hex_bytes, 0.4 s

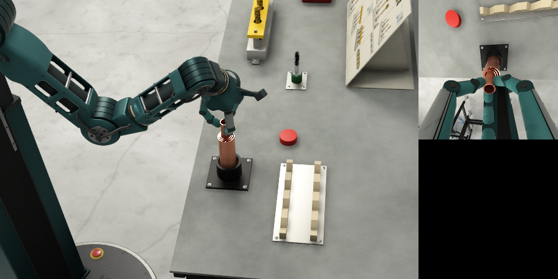R -59 1127 1169, -2 99 12, -67 8 -74, 16, tips 0 -15 150, 17 10 152, -12 7 150. Base. Camera 1308, -6 71 70, 100 8 0

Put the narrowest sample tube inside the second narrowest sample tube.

82580C9047D57F3803FDC80676985788086784E7888AC874800800800
